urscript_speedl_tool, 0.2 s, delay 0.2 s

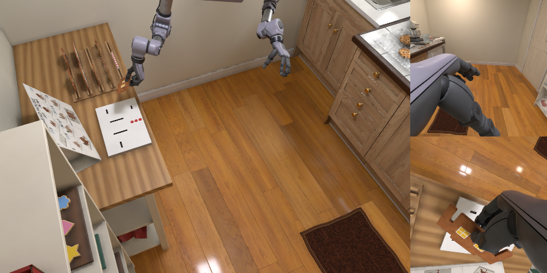R -404 1244 1248, -79 58 -21, 61 79 -9, 1, tips 16 42 122, 22 59 125, 5 57 124, -12 43 55, -28 40 51. L 329 1181 1256, -36 72 -59, -65 25 72, 96, tips 15 12 123, 26 -105 124, 5 -106 125, -16 -106 122, -40 -102 103. Base. Camera 1425, -1 81 58, 100 1 0

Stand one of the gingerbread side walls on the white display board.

speedl(in_tool([-0.058, -0.029, 0.014, -0.34, 0.26, 0.50]), a=5) # right
rq_move(255) # right
set_thumb([0.000, 0.000, 0.000]) # right
set_index([0.000, 0.000, 0.000]) # right
set_middle([0.000, 0.000, 0.000]) # right
set_ring([0.000, 0.000, 0.000]) # right
set_little([0.000, 0.000, 0.000]) # right
speedl(in_tool([0.000, 0.000, 0.000, 0.00, 0.00, 0.00]), a=5) # left
rq_move(0) # left
set_thumb([0.000, 0.000, 0.000]) # left
set_index([0.000, 0.000, 0.000]) # left
set_middle([0.000, 0.000, 0.000]) # left
set_ring([0.000, 0.000, 0.000]) # left
set_little([0.000, 0.000, 0.000]) # left
set_base([0.000, 0.000, 0.00])
